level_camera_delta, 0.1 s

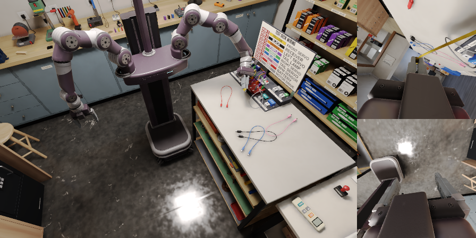R -613 857 702, 0 100 0, -93 0 -36, 94. L 352 832 902, -13 52 -85, 93 36 8, 8. Base. Camera 978, -6 78 63, 100 8 0

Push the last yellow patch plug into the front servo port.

R500500500500500500500 L500472511494474522492 B500500500
